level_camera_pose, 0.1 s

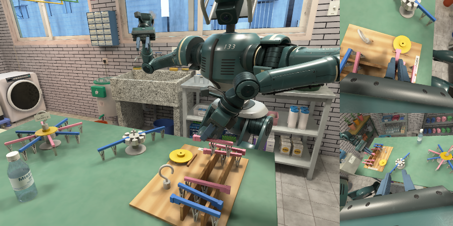R -133 71 1022, -4 61 -79, -100 0 5, 30. L 102 324 602, -47 85 24, 45 0 89, 9. Base. Camera 462, -1 37 93, 100 4 0
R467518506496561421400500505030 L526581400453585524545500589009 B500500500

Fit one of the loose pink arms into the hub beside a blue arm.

L515578408451585521539500592000
